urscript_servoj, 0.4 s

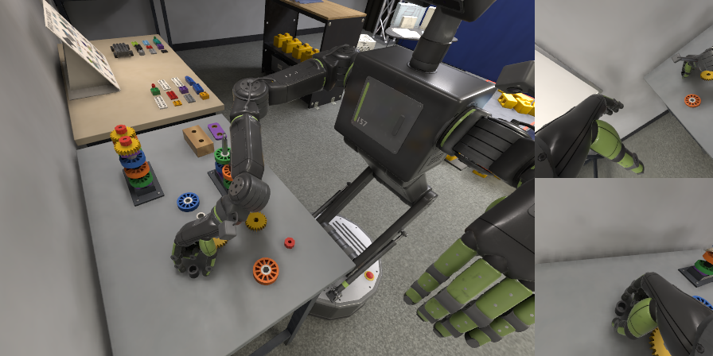R joints 83 4 -95 68 -138 73 -59, 643 37 20, 26 32 -91, 78 -63 0, 23, tips 15 20 124, 15 71 125, 6 44 74, -10 41 66, -21 39 59. L joints 117 71 -74 112 90 -97 40, 417 326 309, 0 0 -100, -100 0 0, 96, tips 15 12 123, 21 -106 124, 4 -106 125, -13 -107 122, -28 -104 102. Torso joints 336. Base. Camera 669 310 565, -42 -57 -71, -84 53 7
servoj([1.4478, 0.0756, -1.6595, 1.1790, -2.4104, 1.2807, -1.0298]) # right
rq_move(195) # right
set_thumb([0.015, 0.020, 0.124]) # right
set_index([0.015, 0.071, 0.125]) # right
set_middle([0.006, 0.044, 0.074]) # right
set_ring([-0.010, 0.041, 0.066]) # right
set_little([-0.021, 0.039, 0.059]) # right
servoj([2.0505, 1.2372, -1.2994, 1.9495, 1.5646, -1.6972, 0.7047]) # left
rq_move(0) # left
set_thumb([0.015, 0.012, 0.123]) # left
set_index([0.021, -0.106, 0.124]) # left
set_middle([0.004, -0.106, 0.125]) # left
set_ring([-0.013, -0.107, 0.122]) # left
set_little([-0.028, -0.104, 0.102]) # left
set_torso([0.336])
set_base([0.000, 0.000, 0.0000])

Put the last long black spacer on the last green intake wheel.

rq_move(218) # right
set_thumb([0.015, 0.026, 0.124]) # right
set_index([0.015, 0.064, 0.125]) # right
set_middle([0.006, 0.044, 0.075]) # right
set_base([0.000, 0.000, -0.0001])
